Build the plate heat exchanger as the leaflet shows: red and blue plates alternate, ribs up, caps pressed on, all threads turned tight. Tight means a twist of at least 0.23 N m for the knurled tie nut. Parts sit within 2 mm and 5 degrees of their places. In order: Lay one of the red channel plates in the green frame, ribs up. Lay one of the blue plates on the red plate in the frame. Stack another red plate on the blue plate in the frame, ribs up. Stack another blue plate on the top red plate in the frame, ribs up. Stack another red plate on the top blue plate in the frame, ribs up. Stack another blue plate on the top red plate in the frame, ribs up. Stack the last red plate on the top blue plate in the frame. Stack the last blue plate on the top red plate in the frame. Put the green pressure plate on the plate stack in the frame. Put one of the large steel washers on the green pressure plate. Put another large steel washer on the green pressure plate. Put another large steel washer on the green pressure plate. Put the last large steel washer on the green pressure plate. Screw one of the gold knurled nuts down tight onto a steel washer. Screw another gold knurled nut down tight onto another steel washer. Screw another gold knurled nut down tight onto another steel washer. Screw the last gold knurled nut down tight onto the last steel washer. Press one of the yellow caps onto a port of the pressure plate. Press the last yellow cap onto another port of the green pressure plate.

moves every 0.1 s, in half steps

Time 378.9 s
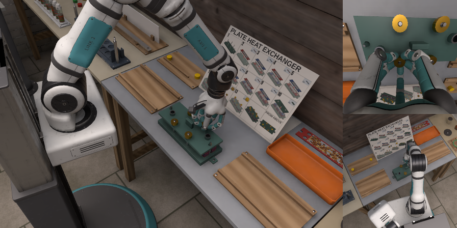C546 R536703433487599499535505594021t500481647i517494647m511514645r490516645l482495646e476567417

R497498495486602500500i480509487r508483490
R497498495486602500500
R497498495486602500500
R497498495486602502500m489487491r507483491l521504488
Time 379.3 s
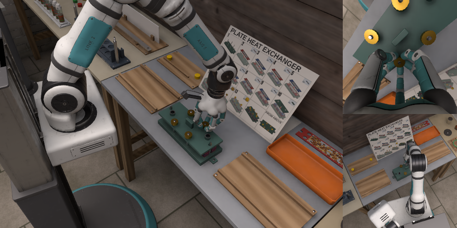C546 R537703433488599499590511541020t500481647i517494647m510514645r490515645l482494646e476567417

R497498495486604502500
R495498495486604502500
R495498495486602500500
R495498495486602500500
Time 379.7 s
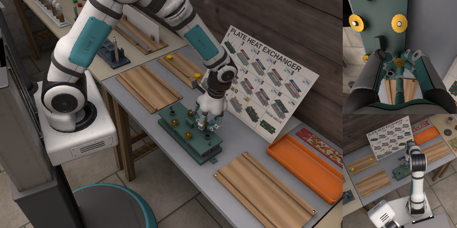C546 R537703433488599499593511464021t500481647i517494646m509514644r489515645l482493647e476567417

R495498495488602502500t500516491i481508488m492487492r508483491l522506487
R495498495488602502500
R494498497486602502500
R494498497486602502500t500516490l523506485
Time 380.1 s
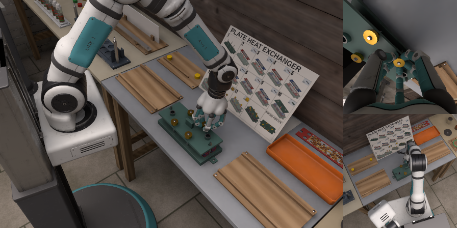C546 R537703433487599499540504408021t500481647i516494646m509514644r488515646l481493647e476567417

R494498497486602500500
R494498497486604500500
R494498497488604500500i482507489m493486492r509482489
R494498497488602500500
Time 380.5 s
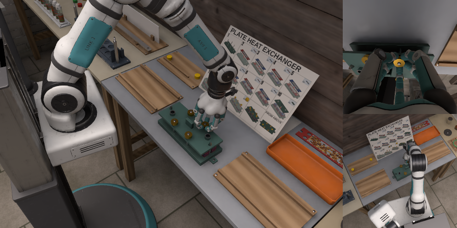C546 R537703433488599499463494407021t500481646i516495645m509514645r488515646l482493647e476567417

R494498499488602502500
R494498499488602502500
R494498499488590500500t500511494i487505493m495490494r506486492l517505490
R496492499494542501500t500503499i496501498m498497498r502496498l505501498
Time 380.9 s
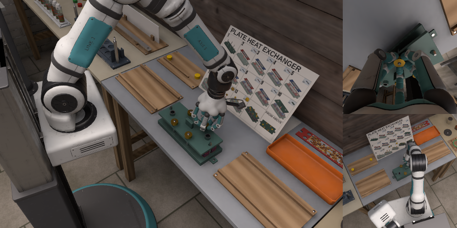C546 R536703433488599499413488452022t500481646i517494646m510515645r488516647l482494647e476567417

R496488499502488502500t500499500i501500500m500500499r499500500l500499500
R496490499508442501500m500501500l499500500
R496492499512410502500t500500499i500500499r499501499l499500499
R498496500514396502500t500501499i500500499m501500500r499501500
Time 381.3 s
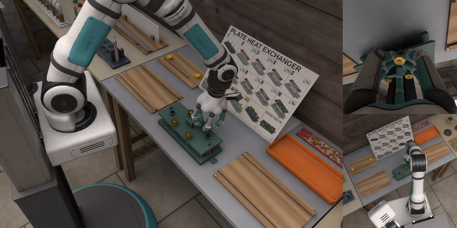C546 R536702433487599499446492416025t500478647i520494647m510517646r487516646l480493647e476566417

R498498500514396502500t500498499i501499499m502502500r498503500l497500500
R498498500514398500500t500497499i501498499m503502499r498503500l497499500
R498498500514396500500
R498498498514396502500t500499500i500498499m501501500
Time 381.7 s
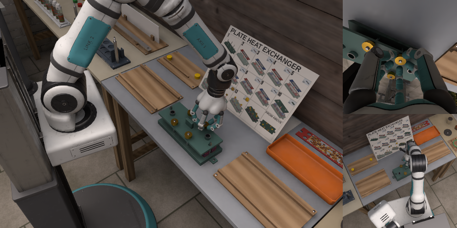C546 R536702433487599499522501403031t500476646i521493646m513519645r485519646l477492647e476566417

R500500498514398502500
R500500498514398502500i499500500
R498498498514396500500t500501500
R498498498514396500500t500500501i501500501m501500501r500501501l499500500
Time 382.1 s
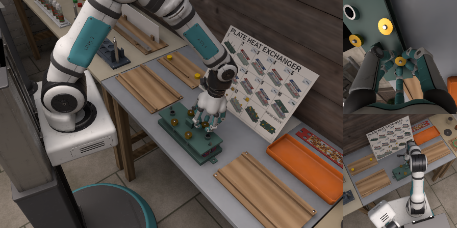C546 R536702433487599499585510448031t500476646i521493646m513519645r485519646l477492647e476566417

R498498498514398502500i502500501m501501501
R498498500514398502500
R500498500514398500500
R500498498514398500500t500499500m501501500r500500499
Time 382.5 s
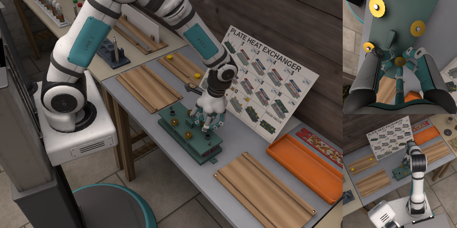C546 R536702433487599499596513524033t500476647i523493646m514520646r485520647l476492647e476566417

R498498498514396502500i501500500
R498500498514396502500
R498500500514398500500
R498498500514398500500
